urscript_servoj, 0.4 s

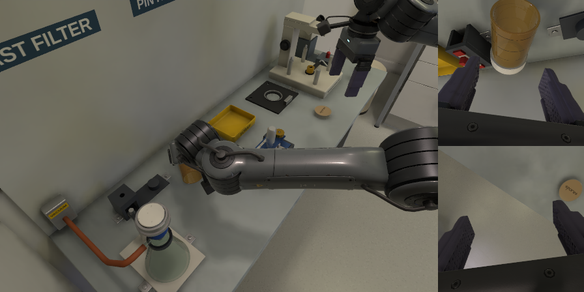R joints 23 -8 -41 87 35 -111 128, 463 28 1044, -1 6 -100, 86 -51 -4, 94. L joints 21 2 47 66 -39 -58 -31, 584 439 919, 58 -17 -79, 33 94 4, 71. Torso joints 617. Base. Camera 143 650 1456, 57 -40 -72, -58 -81 -1
servoj([0.3963, -0.1338, -0.7159, 1.5216, 0.6144, -1.9445, 2.2427]) # right
rq_move(0) # right
servoj([0.3637, 0.0361, 0.8230, 1.1493, -0.6770, -1.0120, -0.5372]) # left
rq_move(62) # left
set_torso([0.617])
set_base([0.000, 0.000, 0.0000])

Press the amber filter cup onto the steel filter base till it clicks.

servoj([0.3840, 0.0522, 0.8080, 1.0549, -0.6130, -0.9660, -0.5370]) # left
set_base([0.000, 0.000, 0.0001])
